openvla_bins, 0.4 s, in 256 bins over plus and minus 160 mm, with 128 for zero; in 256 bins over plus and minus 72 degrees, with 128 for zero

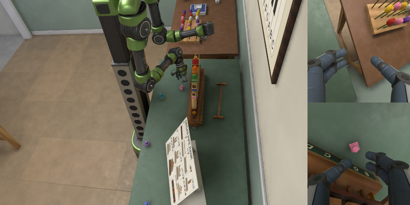R 203 -170 1916, 9 51 86, -54 -70 47, 26, tips 0 -22 145, 12 21 147, -12 21 146. L 391 -514 2001, -6 19 98, 45 -87 20, 46, tips 0 32 146, 12 -31 146, -12 -31 147. Base. Camera 1481, -14 -64 -76

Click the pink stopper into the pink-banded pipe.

131 138 141 116 124 116 53 128 128 128 128 128 128 128 128 128 128 128 128 128 128 128 92 128 128 128 128 128 128 128 128 128 128 128 128
